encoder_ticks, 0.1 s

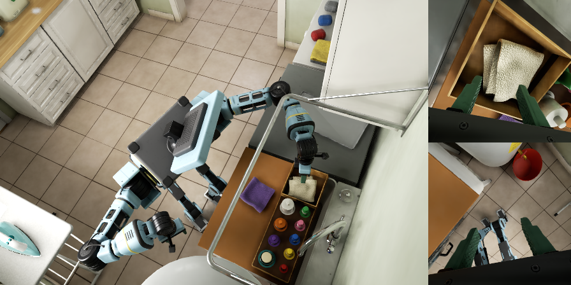R joints 152 69 -96 135 -65 98 -94, 341 -281 166, 1 0 -100, -31 -95 -1, 66. L joints 137 53 -100 91 103 -83 72, 570 310 116, 10 -14 -98, 56 -81 18, 56. Torso joints 361. Base. Camera 862 -259 1596, -43 25 -87, 71 68 -16
3774,2830,960,3586,1304,3164,977,66,3602,2656,913,3087,3216,1099,2869,56,361,0,0,2048

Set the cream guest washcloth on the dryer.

3774,2830,960,3587,1305,3164,977,66,3585,2658,906,3105,3196,1120,2920,56,361,0,0,2048
